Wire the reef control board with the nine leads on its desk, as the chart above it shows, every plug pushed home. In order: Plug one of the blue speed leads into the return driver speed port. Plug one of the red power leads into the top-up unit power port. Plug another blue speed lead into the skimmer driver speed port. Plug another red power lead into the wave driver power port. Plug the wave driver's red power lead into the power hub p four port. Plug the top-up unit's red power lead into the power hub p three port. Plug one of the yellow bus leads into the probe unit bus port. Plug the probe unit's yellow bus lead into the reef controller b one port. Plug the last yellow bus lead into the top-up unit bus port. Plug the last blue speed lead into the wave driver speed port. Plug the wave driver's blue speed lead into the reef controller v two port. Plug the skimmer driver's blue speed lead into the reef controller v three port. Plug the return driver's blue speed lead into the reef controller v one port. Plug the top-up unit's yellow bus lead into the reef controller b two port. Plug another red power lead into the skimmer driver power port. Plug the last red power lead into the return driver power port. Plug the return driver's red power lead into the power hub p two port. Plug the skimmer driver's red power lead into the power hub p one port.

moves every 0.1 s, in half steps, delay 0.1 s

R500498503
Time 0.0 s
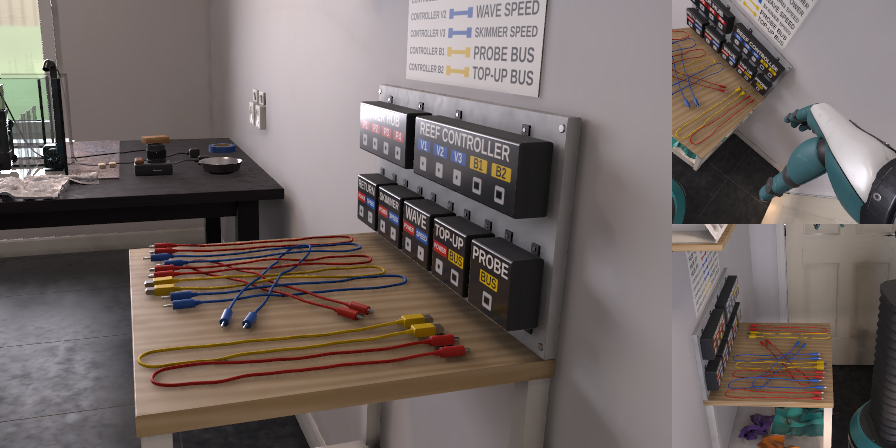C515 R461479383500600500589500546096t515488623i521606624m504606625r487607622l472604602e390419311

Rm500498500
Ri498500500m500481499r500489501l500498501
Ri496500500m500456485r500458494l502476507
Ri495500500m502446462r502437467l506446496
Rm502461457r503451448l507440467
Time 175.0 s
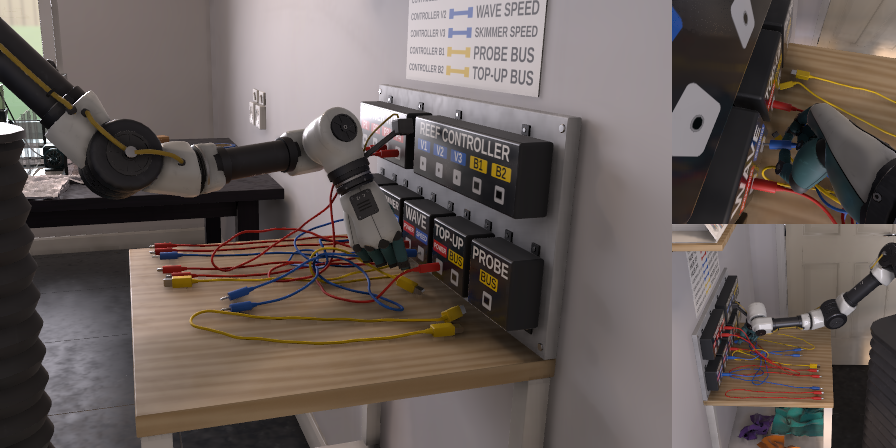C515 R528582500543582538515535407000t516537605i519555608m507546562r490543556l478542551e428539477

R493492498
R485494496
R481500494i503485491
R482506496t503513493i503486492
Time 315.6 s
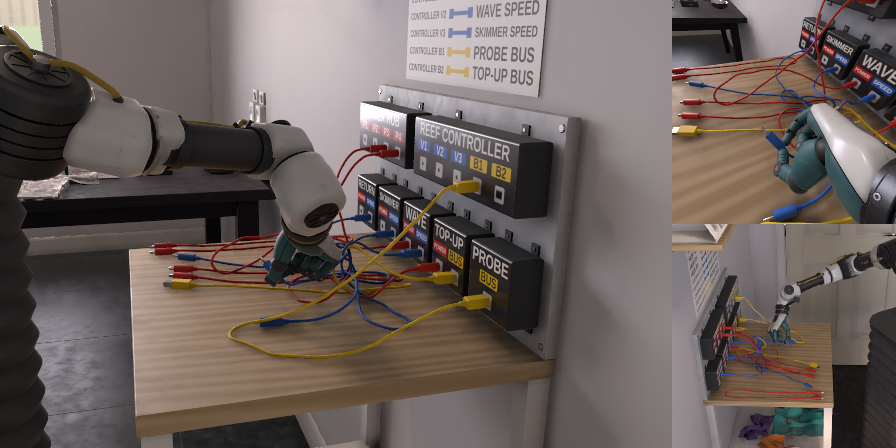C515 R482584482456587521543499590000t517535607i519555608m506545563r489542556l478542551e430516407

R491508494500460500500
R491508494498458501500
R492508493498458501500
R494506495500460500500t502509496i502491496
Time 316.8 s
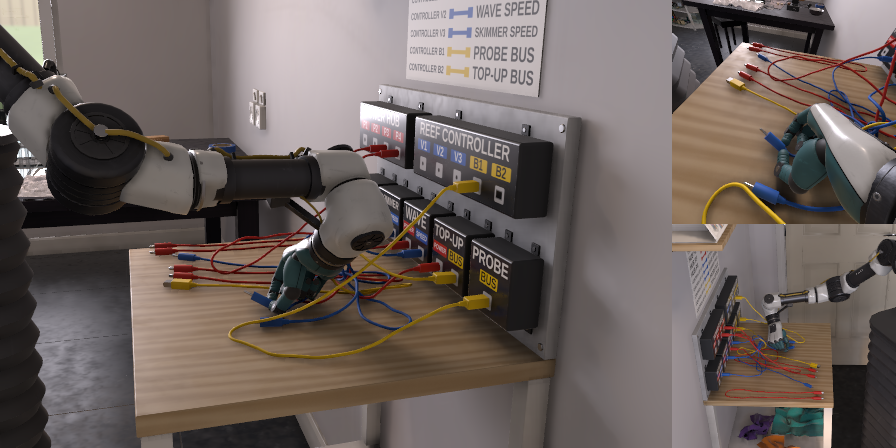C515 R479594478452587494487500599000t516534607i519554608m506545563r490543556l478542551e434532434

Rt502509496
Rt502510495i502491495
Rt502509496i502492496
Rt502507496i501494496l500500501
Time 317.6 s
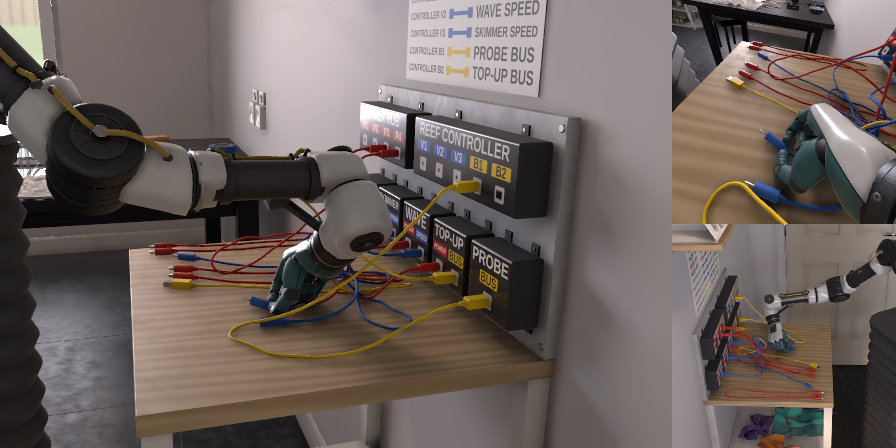C515 R479594478452588494487500599002t517534607i519558607m506544567r490542559l478541553e434532435

Rt500497500i499504500m500499504l500499504
Rr500500503l500500502
Rr500500503
Ri500499500
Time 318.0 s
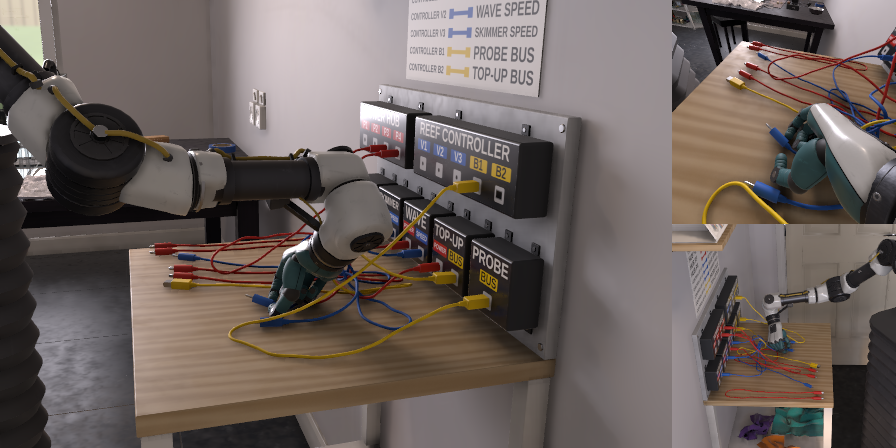C515 R479594478452587494487500599012t517528607i517567608m506543574r490540566l478539559e434532435

hold
hold
Rr499501500
Rr499501499
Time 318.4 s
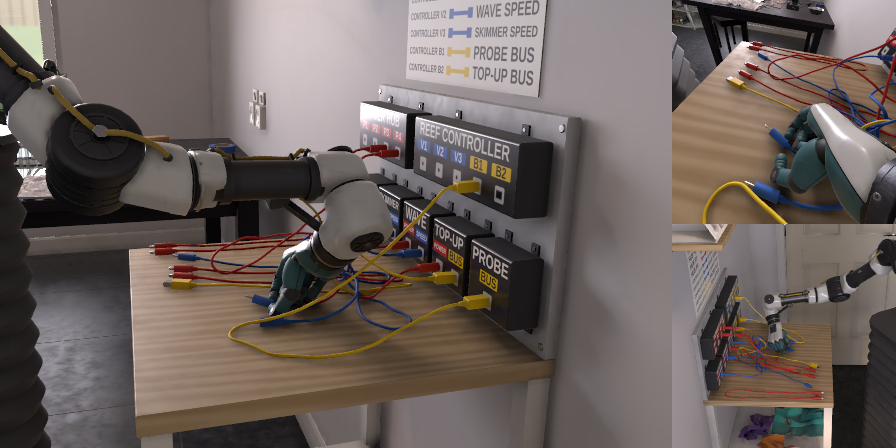C515 R479594478452587494487500599012t517528607i517566608m506543574r490540568l478539559e434532435

R497496500
Rr500500499
hold
hold
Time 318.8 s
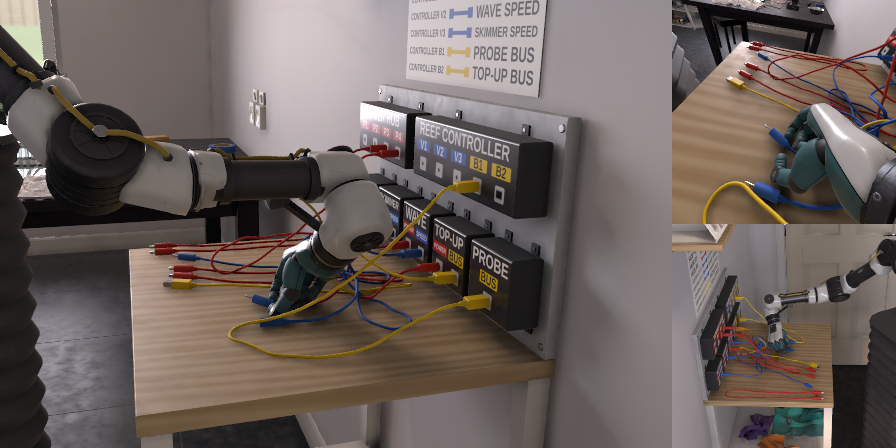C515 R479594478452587494487500599012t517528607i517566608m506543574r489541567l478539559e434532434

R496482501
R497470500499502498500r501499499
R502470499498516494500
R506478501499530491500
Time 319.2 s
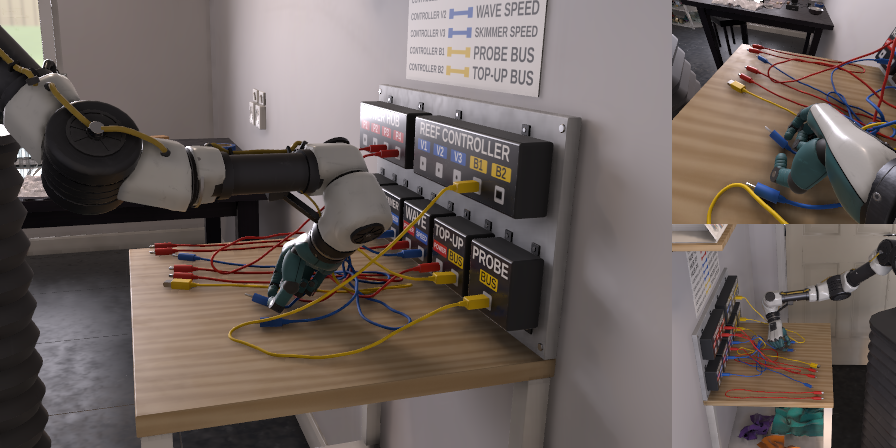C515 R479591478453588494489500599012t517528607i517566608m506543574r490540566l478539559e434531432

R506482498499536488500
R506480501499538486500
R506480501499538486500
R504482502501536487500
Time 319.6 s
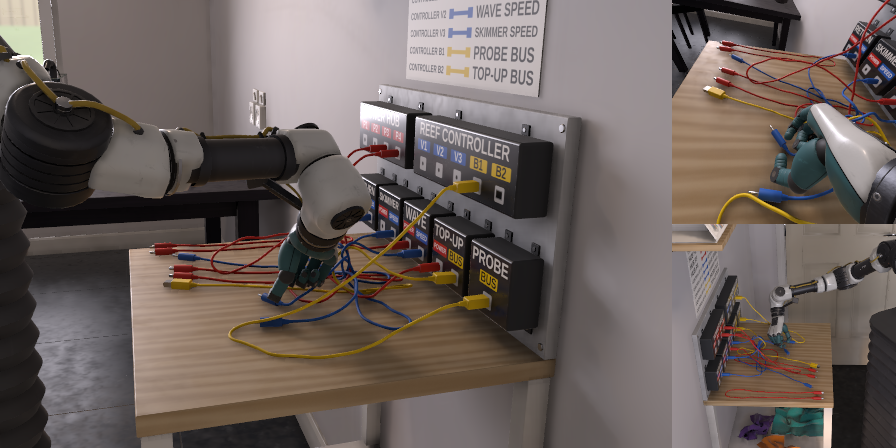C515 R481587478460592504514502599012t517528607i517566608m506543574r491540566l478539559e431525417

R502490503500524493500
R500494503500510497500
hold
hold
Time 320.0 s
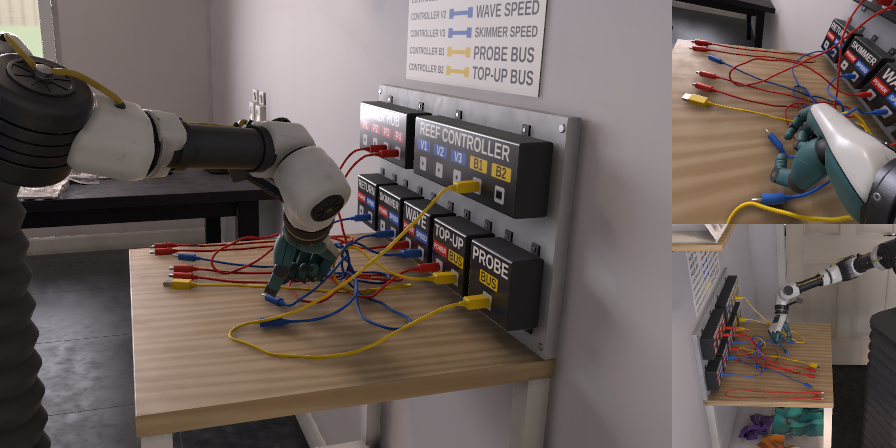C515 R482586478465593509527501596012t517528607i517566608m506543574r491540566l478539559e430518409

hold
R498500504500512500500t500499500i500501500
R498504507500526500500
R496504508499534498500
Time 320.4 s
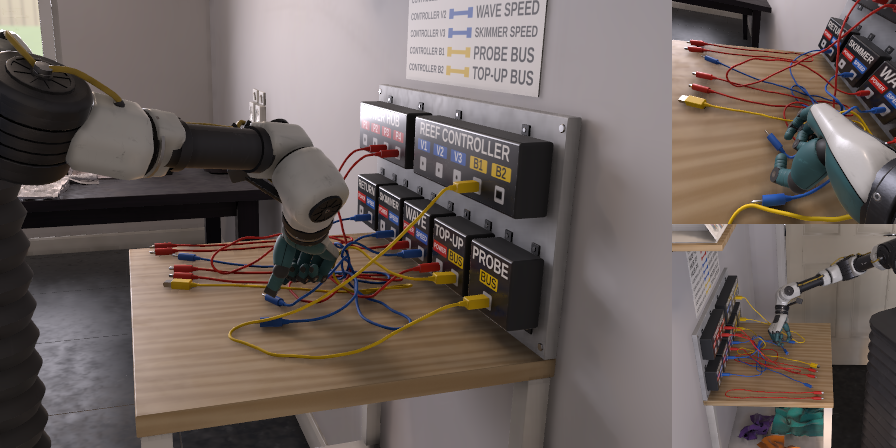C515 R482586479466593511532500595012t517528607i517566608m506543574r491540566l478539559e429517408

R494504509500536500500
R494504509500534500500
R496506508500534500500
R496506508499534498500
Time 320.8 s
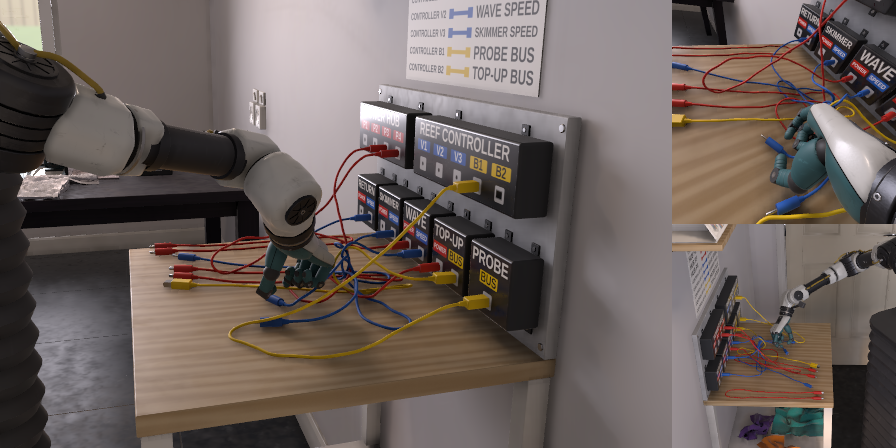C515 R481588480469593518552501586013t517527607i517567608m506543574r491540566l478539559e427514403

R494506509500532497500
R493512510502520499500
R493520508
R496522505
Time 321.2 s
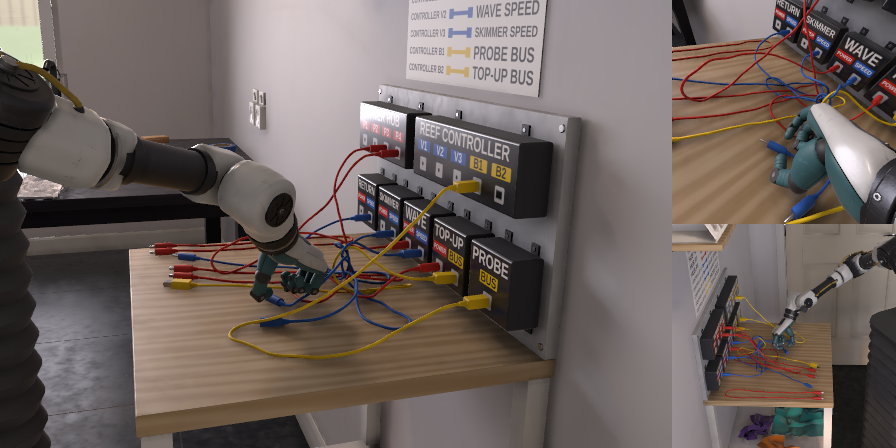C515 R481590482474593524568500573013t517527607i517567608m506543574r491540566l478539559e423515400

R498518504
R498512504
R498506501
Rr499501500
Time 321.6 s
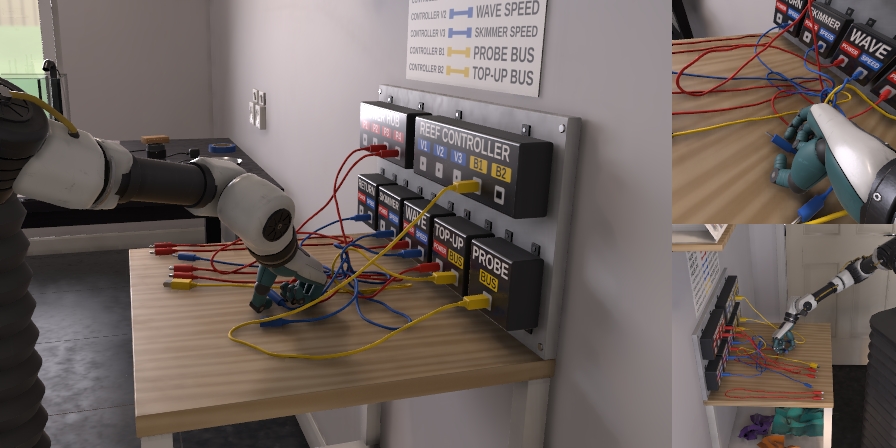C515 R481594483474593525568500573013t517527607i517567608m506543574r491540566l478539559e420522403

R498500501
hold
hold
Rt500501500i500499500
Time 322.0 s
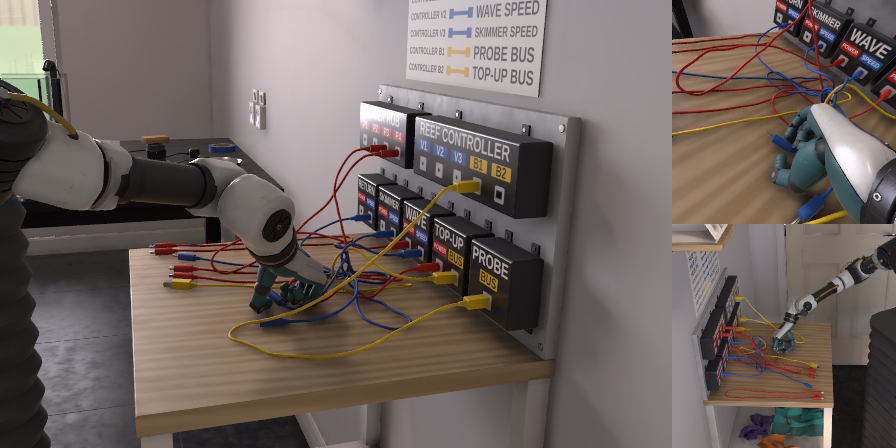C515 R481594482474593524568500573013t518527606i517567608m506543574r490540566l478539560e420522403

Rt500505500i501495500
R500500503
Ri500495500
R500498503i500495500
R498490501i500495500
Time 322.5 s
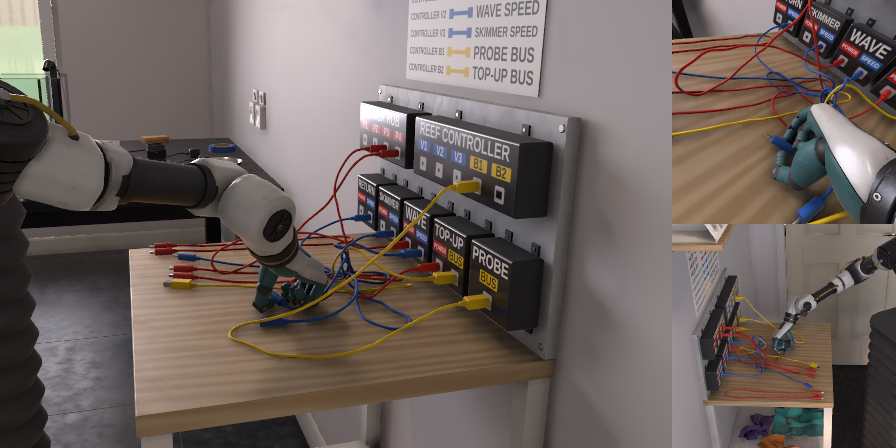C515 R481594483474593525568500573006t518532606i518562608m506543574r490540566l478539560e420522403

R498480501t500502500i501495500
R500468500t500503500i501495500
R503460498t500500499i500499500
R508452494t500507497i501492496m500500499r500500499l501500499
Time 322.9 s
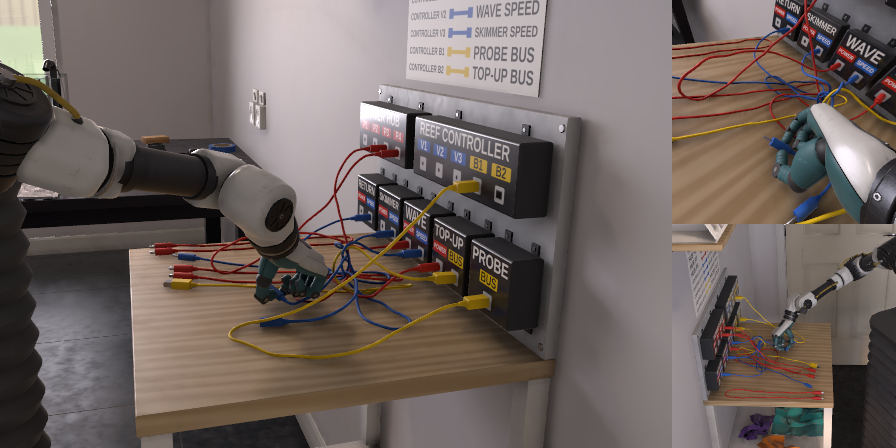C515 R481590482474593524568500573002t518533607i519558609m506543574r490540566l478539560e422518401

R510452493t502514492i503486491m500500497r500500497l501500497
R505466496t502519490i504483488
R500486500m500500497r500500497l501500497
Ri504483488m500500497r500500497
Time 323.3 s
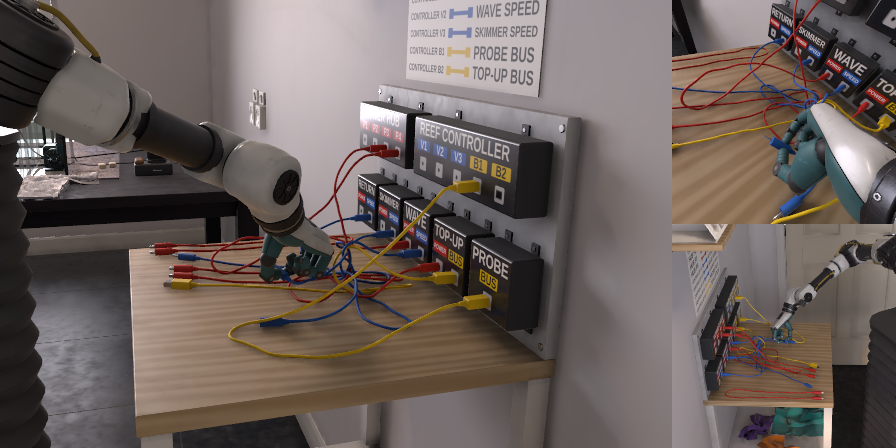C515 R483583481474593524568500573000t518535606i519556608m507543571r490540563l479539557e429503398

Rm500500497l501501498
Rt502517490m500500497r500500497l500500498
hold
Rm500500497r500501497l500500498
hold
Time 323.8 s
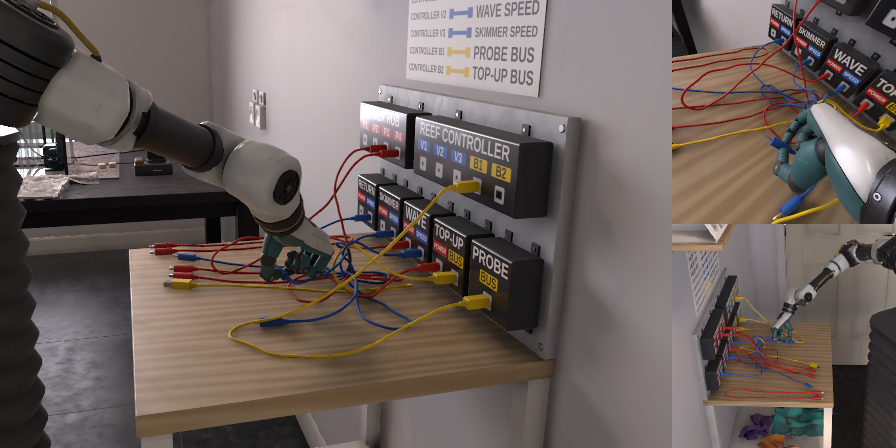C515 R483583481474593524568500573000t518536606i519556608m507544567r490540559l479539554e429503398

Rm500500497r500501498l500501498
hold
hold
R502486516495506504500m500501499r500501499l500501499
R507476527489514508500
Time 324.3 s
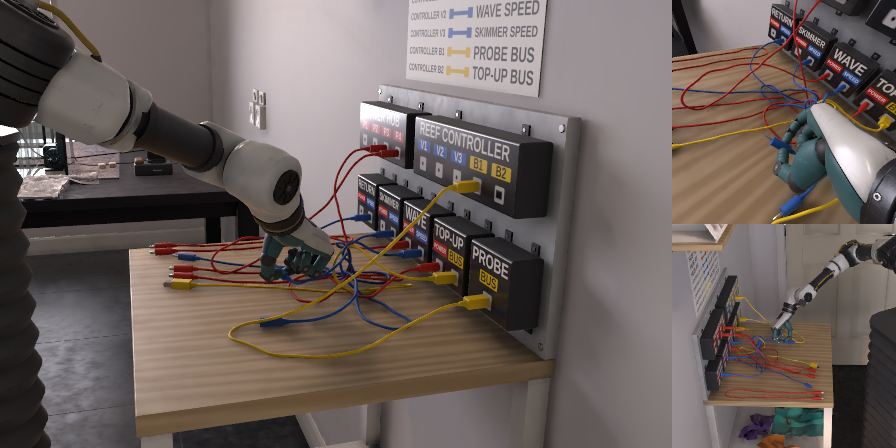C515 R483583481474593524568500573000t518536606i519556608m507544563r490541557l478540551e429503398

R515464534484526509500
R521458532480536507500m500501500r499501499l500501500
R523452525480546503500
R522452516482554499500
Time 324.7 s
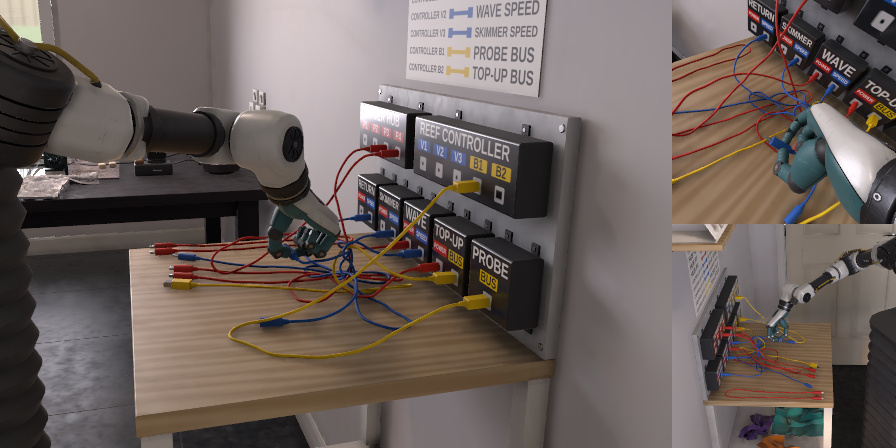C515 R486576487472594519581512558000t518536606i519556608m507545563r490542556l478542551e427512402

R519452506485562493500
R519452499492570489500
R524448495498572487500
R531444495502574486500
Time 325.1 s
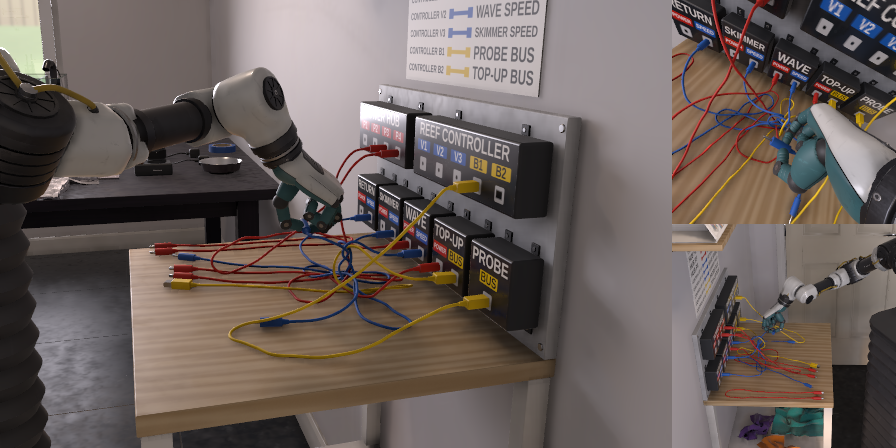C515 R491567487486597521598511516000t518536606i519556608m507545563r489543556l478542551e425522407

R535438497507572485500
R534434500508572484500
R532434496509572486500
R531438495509572486500
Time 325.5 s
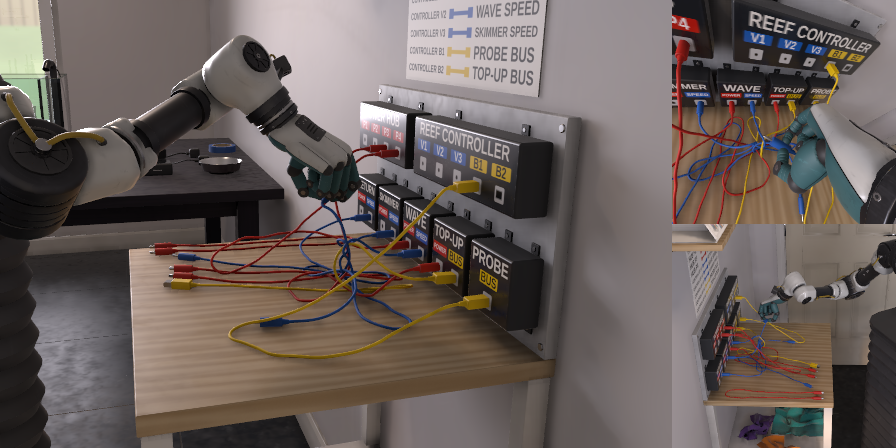C515 R499554487509596528594502466000t518536606i518556608m507545563r489543556l478542551e423534420

R533446491508570487500
R537456490508566487500
R542466494509558489500
R546472499507550490500
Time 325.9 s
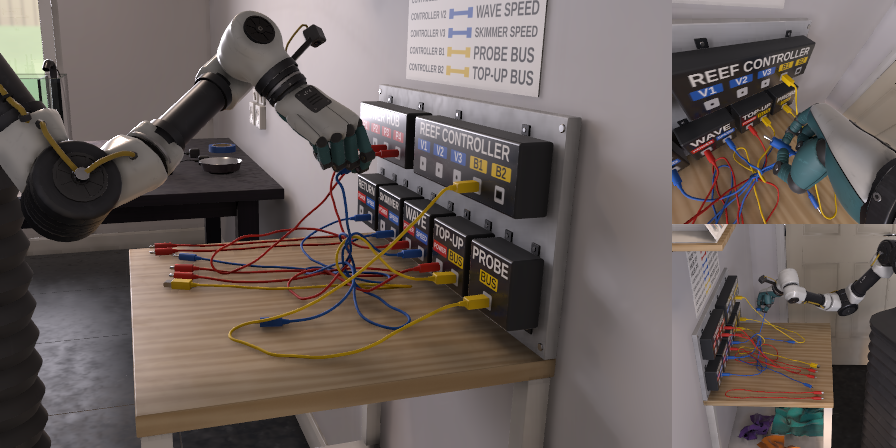C515 R507544484530592526568498427000t518536606i518556608m507545563r489543556l478542551e424543442

R548476502506544491500
R548482507506538491500
R555506514505532494500
R559528519504524495500
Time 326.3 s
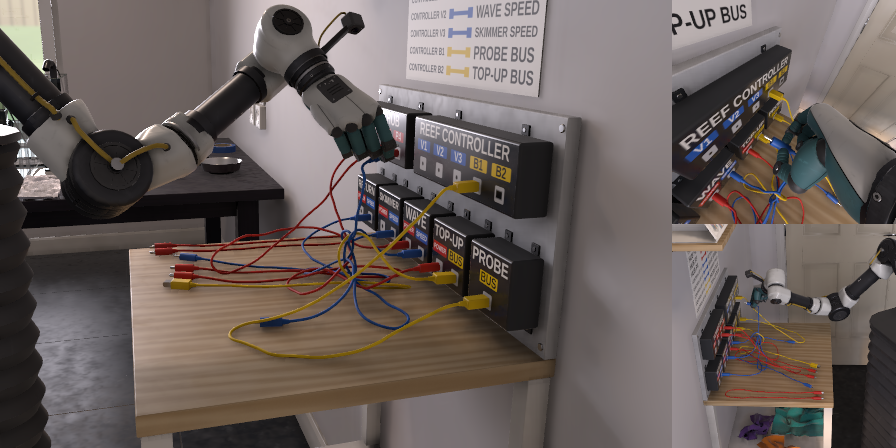C515 R518540485542588520543499410000t518536606i518556608m507545563r489543556l478542551e429541458

R550540518502514496500
R534536512
R516520505
R504506502
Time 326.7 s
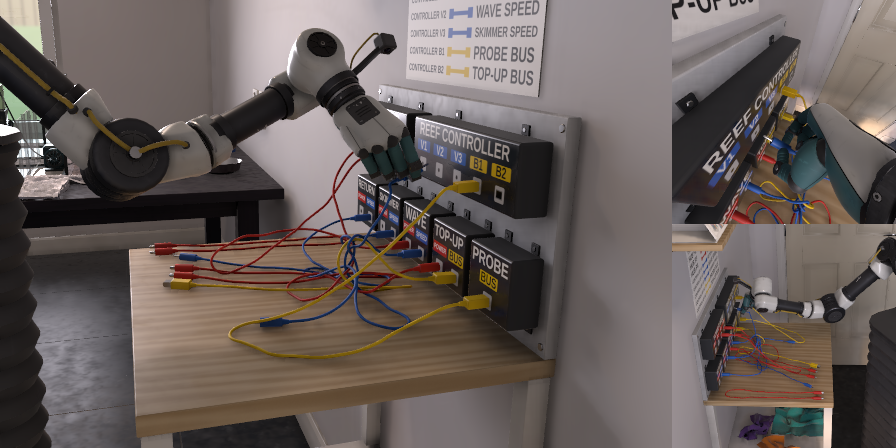C515 R528548488545588517535500406000t518536606i518556608m507545563r489543556l478542551e432538467

hold
hold
R497496500
hold
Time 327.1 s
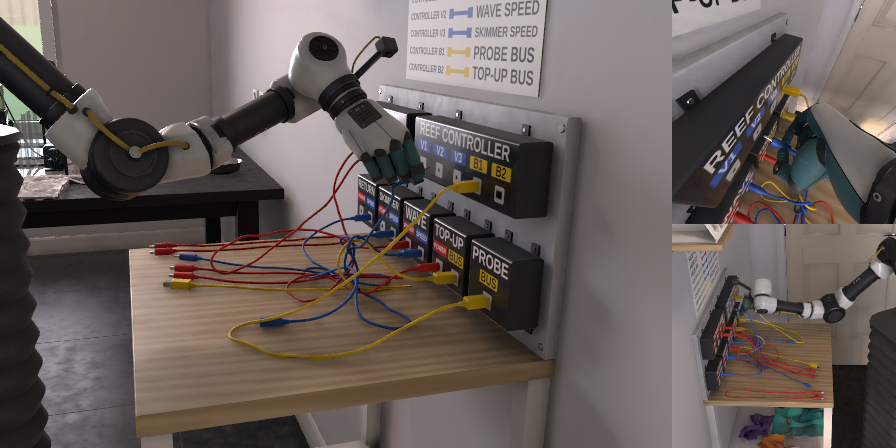C515 R528549488546587517535500406000t518536606i518556608m507545563r489543556l478542551e432538468

R498494497
hold
hold
hold
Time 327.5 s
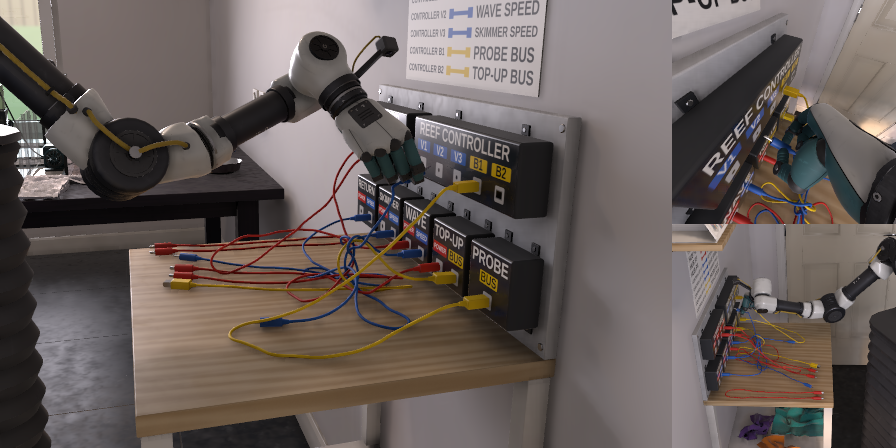C515 R529548488546587517535500406000t518536606i518556608m507545563r489543556l478542551e432538467

R497496500494504512500t503520488i505480486
R500496500490508524500t503523484i505477482
R501494502490510530500t503524484
R501494502491510529500i506476481
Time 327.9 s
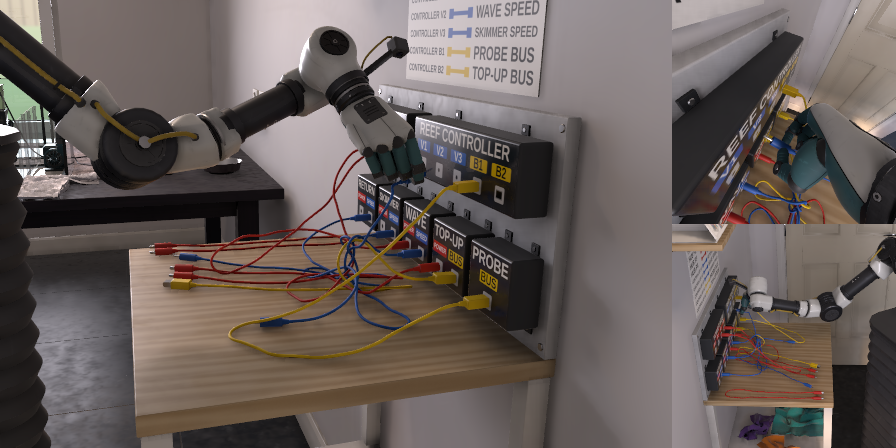C515 R528549487537592512532500405000t518536606i519556608m507545563r489543556l478542551e434535471

R498494501494506519500
hold
hold
hold
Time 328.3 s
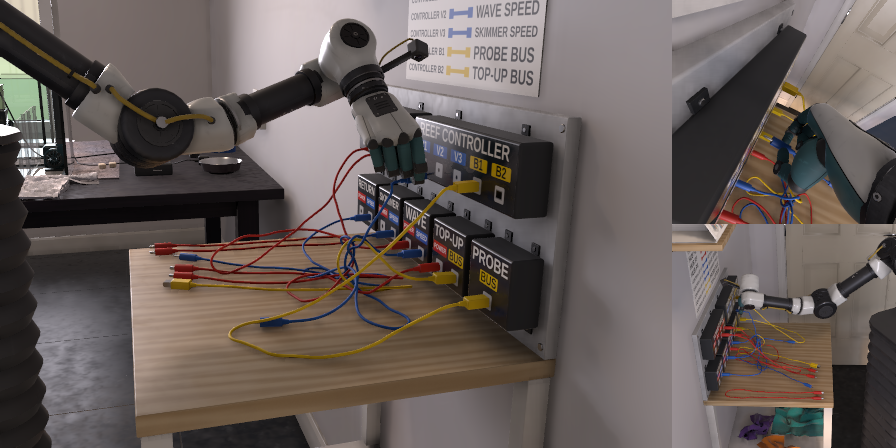C515 R528549487526596508529500404000t518536606i518556608m507545563r489543556l478542551e438529477

hold
R502498499499502498500
R504500499499504498500
R506500501500504500500
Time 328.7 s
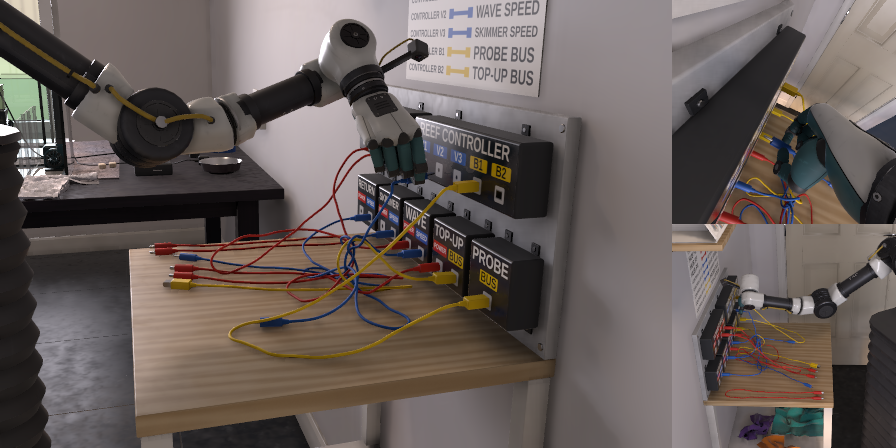C515 R529549487527596507528499404000t518536606i518556608m507545563r489543556l478542551e438529477

R507498502
R504494502
R500492503
hold
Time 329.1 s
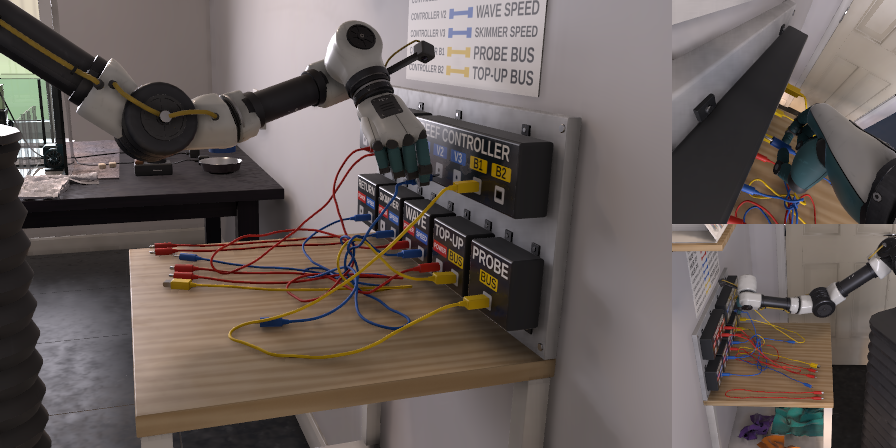C515 R530549487526596507527500404000t518536606i518556608m507545563r489543556l478542551e439527478

R500492503
R500492503
R500490503
R500490503
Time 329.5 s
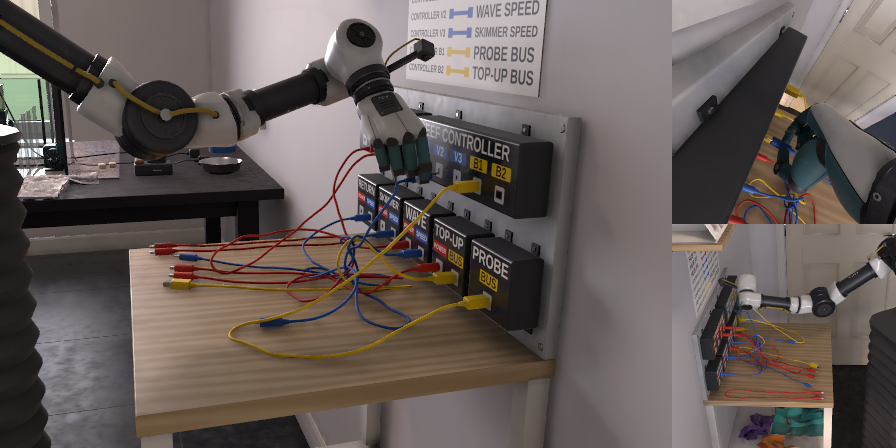C515 R530548488527596507526500404000t517536606i518556608m507545563r489543556l478542551e439526479

R500492503
R498494501
R498494501499500498500
R500492500501500492500
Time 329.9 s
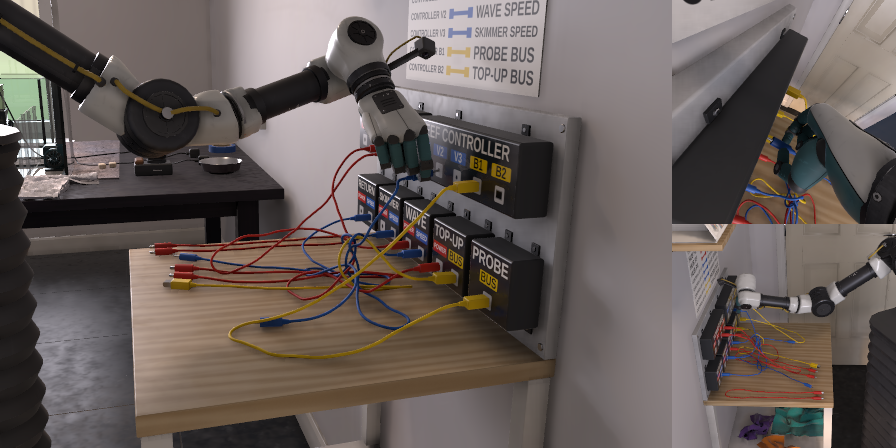C515 R531548488526596507527500404000t517536606i518556608m507545563r489543556l478542551e440526479

R500490500503500488500
R502486499505500484500
R500484500505500484500
R500486500503500488500
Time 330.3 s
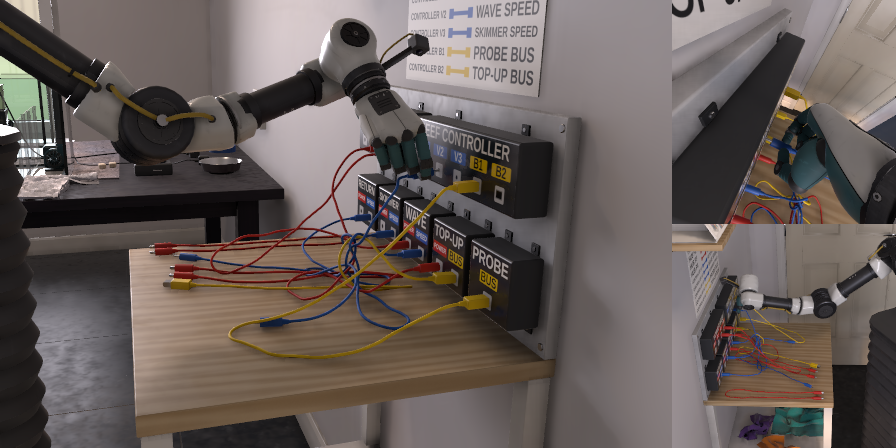C515 R531547488534594509526500404000t517536606i518556608m507545563r489543556l478542551e438528478

R500488500
hold
hold
R504486502
R508484504
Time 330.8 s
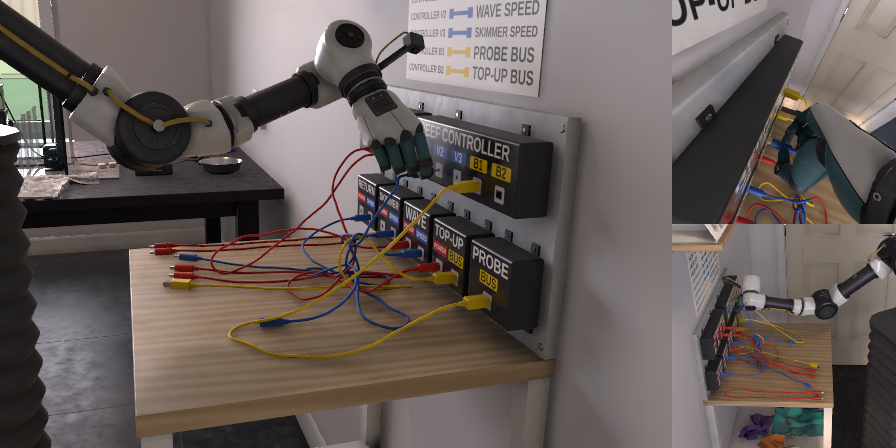C515 R531547488537592510526500404000t517536606i518556608m507545563r489543556l478542551e437530476

R515484507
R519486509
R519488509
R519488509
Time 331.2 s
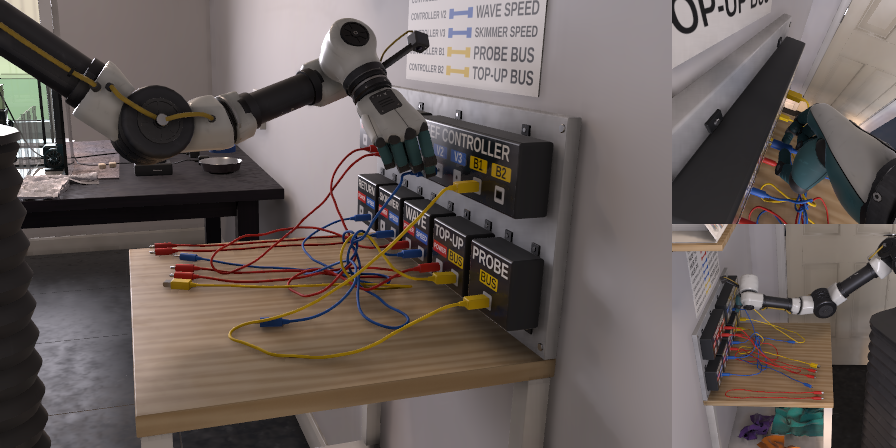C515 R533546489536593509526500403000t515536606i518557609m507545563r489543556l478542551e439528478

R516490508
hold
R501492502
R497494500
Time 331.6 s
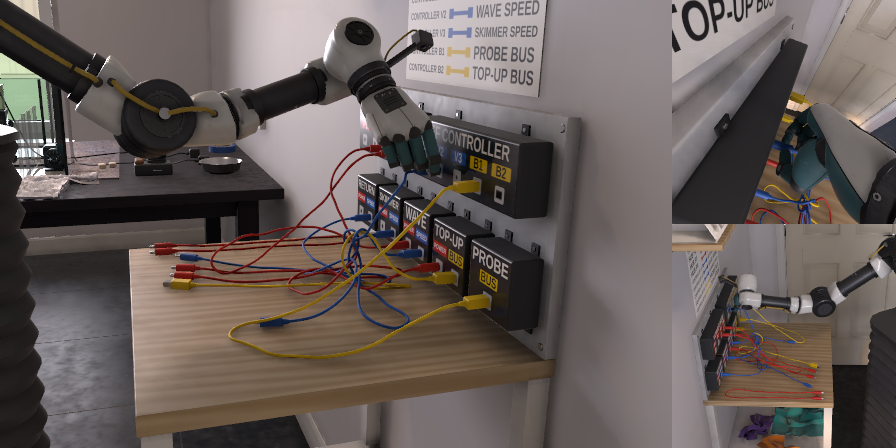C515 R534546489537593509526500403000t514536606i518557609m507545563r489543556l478542551e439526479

R494494499
hold
hold
Rt504519488i504481486
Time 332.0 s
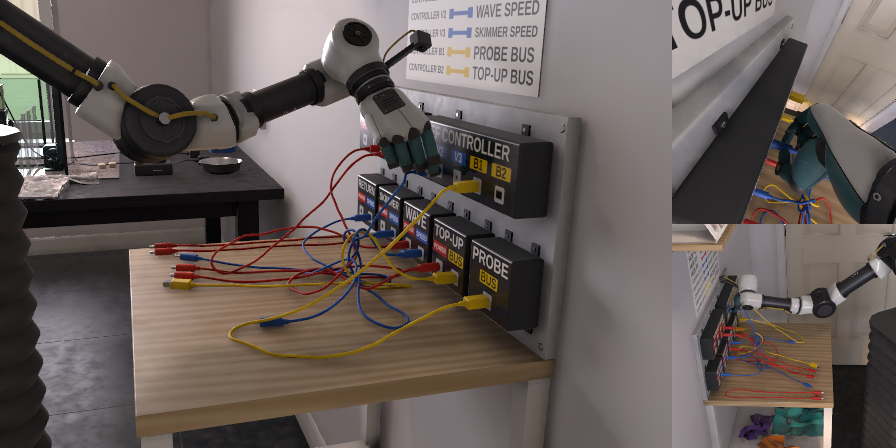C515 R534546489537592510526500404000t516536606i518557609m507545563r489543556l478542551e439527478

Rt501507496i501493496
Rt500499500i500501500
Rt500497500i500503500
Rt500495501i500504499
Rt501490500i499509498m500499505r500499504l501498503
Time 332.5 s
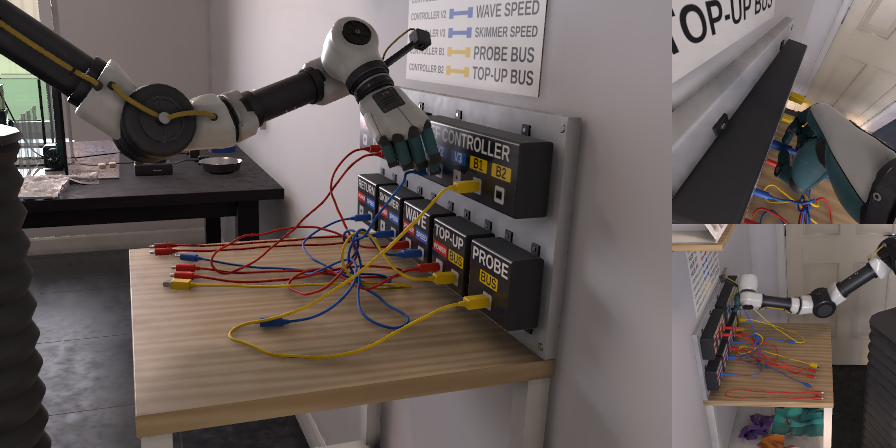C515 R534546489538592510526500404004t516534606i518559609m507545563r489543556l478542551e439527478

Rt501494500i499507499m500498507l501497505
Rt501498500i499504500m500498508r501498506l500499503
R494492499m500500506r500499503l501499505
R481474494i500499500r500500502
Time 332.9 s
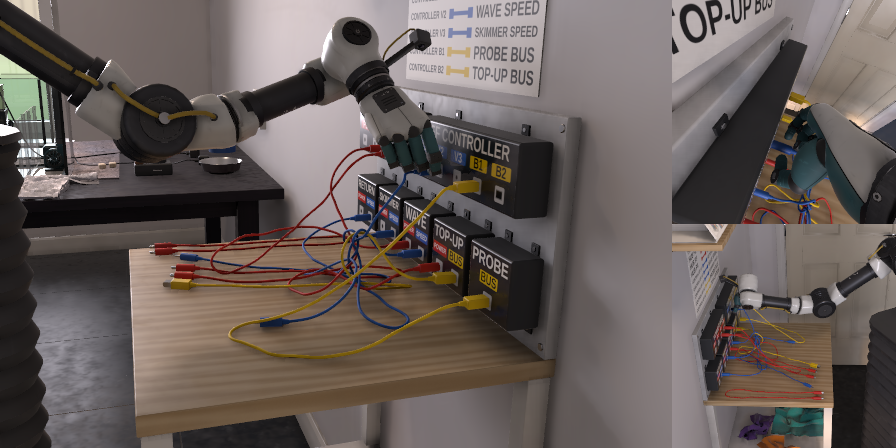C515 R534546489538592510526500404013t517527607i517567608m507543571r490541561l478540555e439527478

R465454489500498500500r500500502l501499504
R438448483500492500500m499500501r500500502l500500502
R420456479498484501500r500500502
R420482482495472504500m500500501r500500502
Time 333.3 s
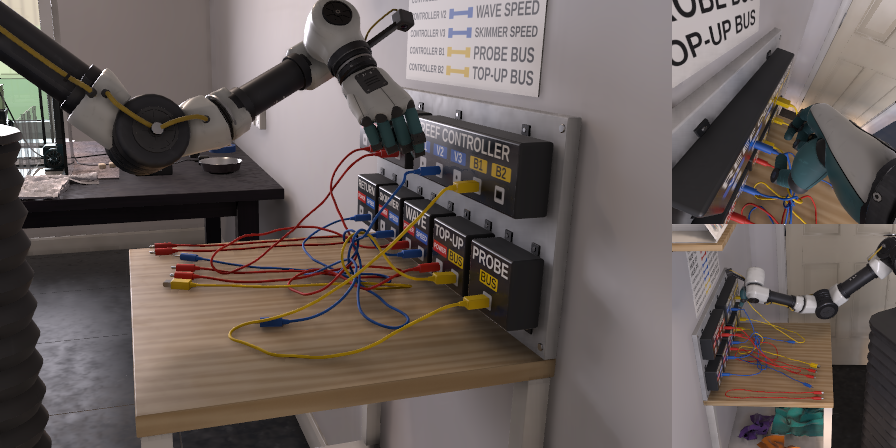C515 R526538487537592511530500405012t517527607i517566608m506544574r490541564l479539559e437530474

R432506488492462506500
R436520494491454509500
R436520497491448511500
R436518500492440516500
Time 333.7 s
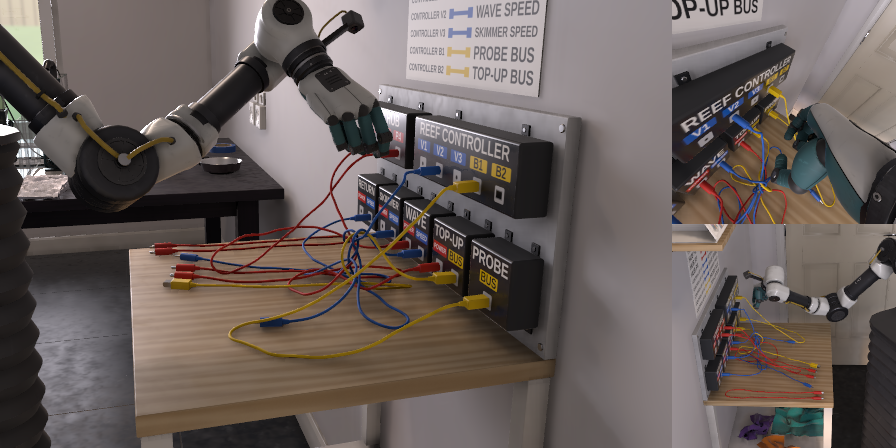C515 R512540485530594516555497416012t517528607i517566608m506544574r490540565l478539560e430540461

R440518502491434521500
R450516507492430526500
R464512512492430530500
R479510513494430532500
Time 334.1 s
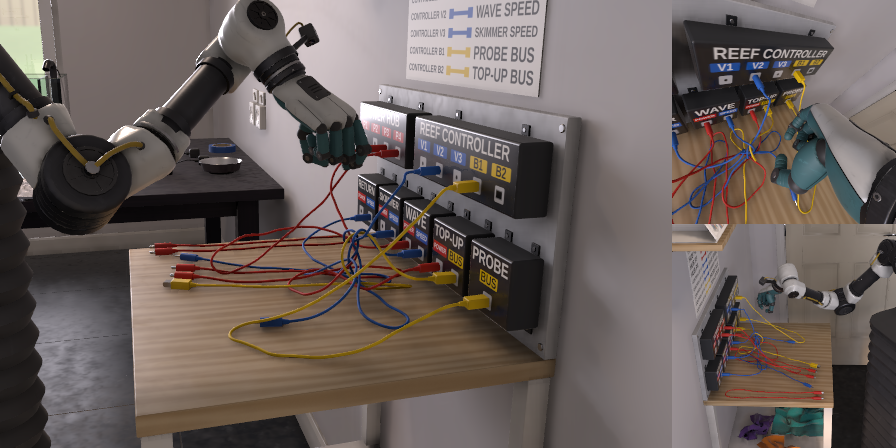C515 R500544486507598518586503449012t517528607i517566608m506544574r490540565l478539560e427541444

R489508513495430534500
R499508508500430534500
R502508503504430532500
R499510496507430530500
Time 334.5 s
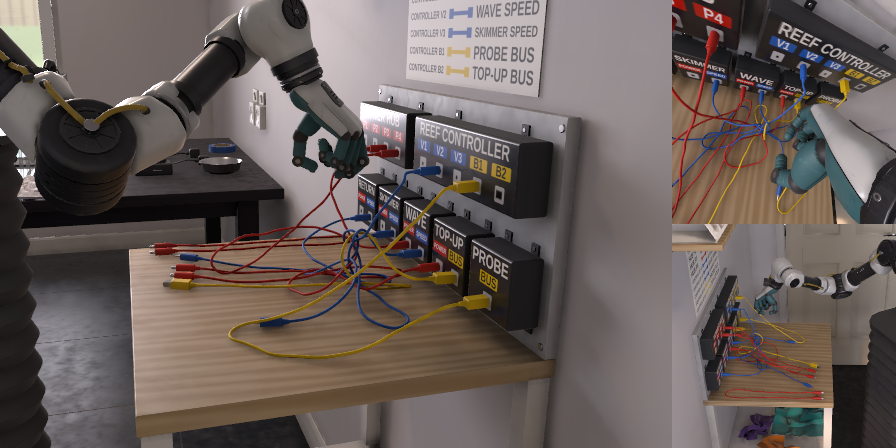C515 R497547487480597512597521489012t517528607i517566608m506544574r490540565l478539560e434530430

R493514490512430526500
R483522483513428525500
R472530476513430525500
R460536465513430525500
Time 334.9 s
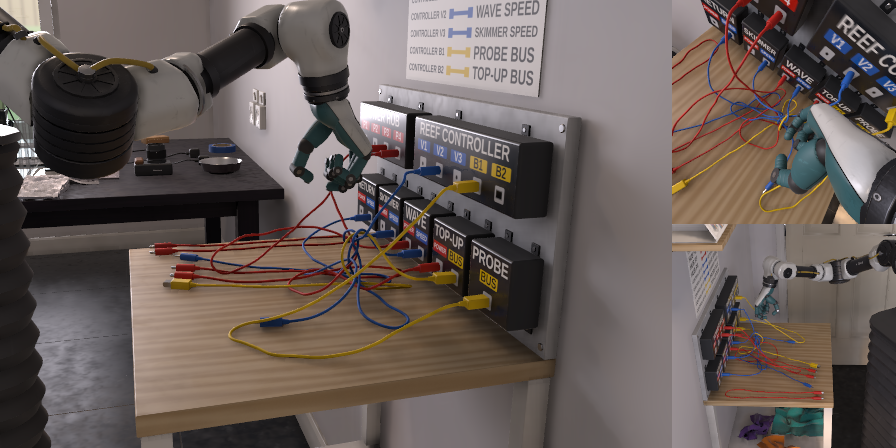C515 R494551484456590499581540544012t517528607i517566608m506544574r490540565l478539560e438518420

R454538457516430525500
R455536449520430525500
R463534443525432524500
R483534443530440518500
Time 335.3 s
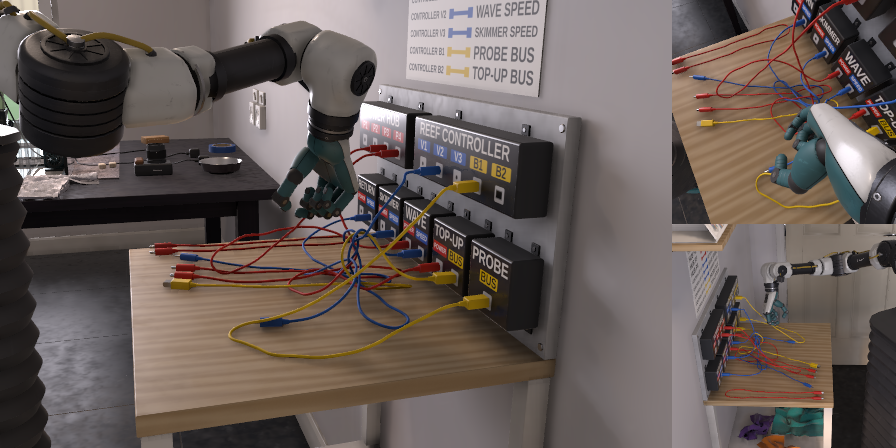C515 R485559475445582484542543580012t517528607i517566608m506544574r490540565l478539560e438512414

R503536446537448510500
R518542457541458502500
R526548468539468496500
R526556481536474491500
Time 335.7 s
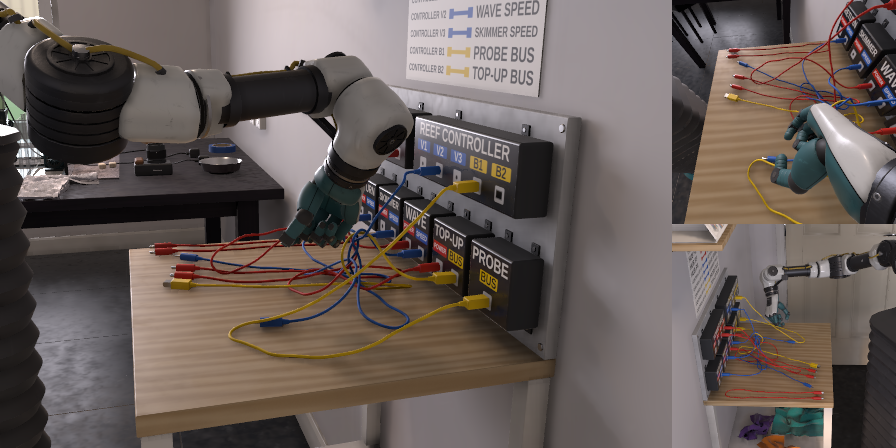C515 R486568464446583487510522597012t517528607i517566608m506544574r490540565l478539560e439514416

R519560491532478489500
R509558499523484491500
R501548502515490494500
R498528501
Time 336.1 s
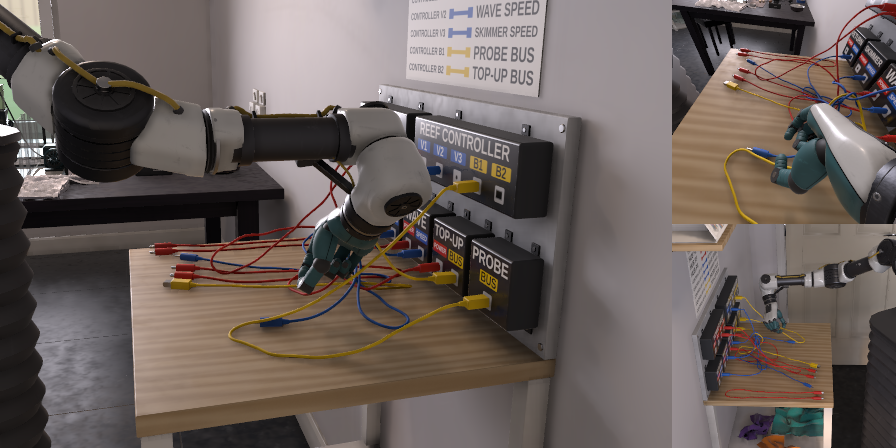C515 R490580463451587497497502600012t517528607i517566608m506544574r490540565l478539560e440520427

R497508500
hold
hold
hold
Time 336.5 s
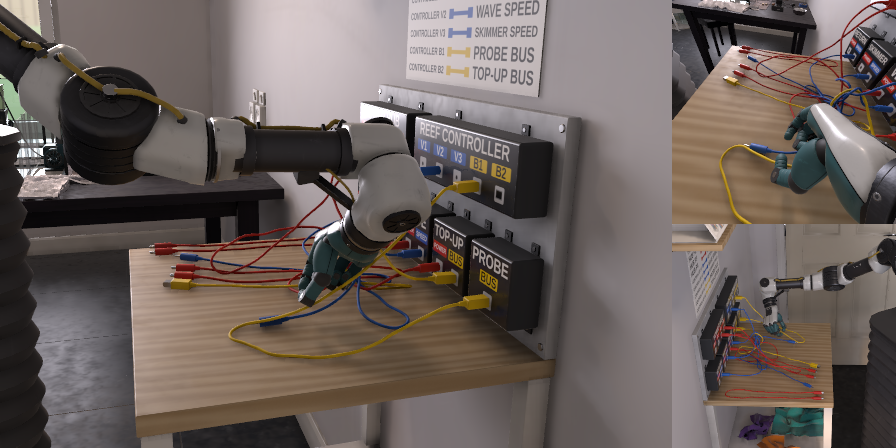C515 R490583463452588498496500600012t517528607i517566608m506544574r490540565l478539560e441522430

R481504509500498500500
R466514518500494500500
R455520523500492500500
R458518521500494500500
